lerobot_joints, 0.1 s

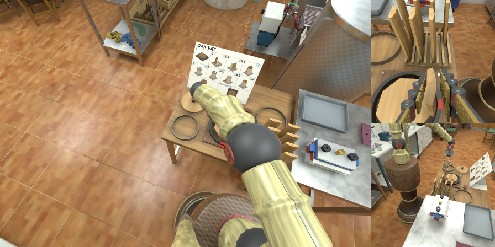R joints -45 1 86 44 146 -81 135, 461 220 978, 10 -69 -72, -97 -23 9, 27. Torso joints 294. Base. Camera 29 229 1763, 37 23 -90, 53 -85 0
{"j1.pos": -45.5, "j2.pos": 1.1, "j3.pos": 85.8, "j4.pos": 43.8, "j5.pos": 146.0, "j6.pos": -81.1, "j7.pos": 135.5, "grip.pos": 20, "t1.pos": 293.7, "forward.pos": 0.0, "left.pos": 0.0, "turn_left.pos": 0.0}

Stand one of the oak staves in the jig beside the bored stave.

{"j1.pos": -45.1, "j2.pos": -2.4, "j3.pos": 85.2, "j4.pos": 44.9, "j5.pos": 146.0, "j6.pos": -83.5, "j7.pos": 133.5, "grip.pos": 23, "t1.pos": 289.0, "forward.pos": 0.1, "left.pos": 0.0, "turn_left.pos": 0.0}
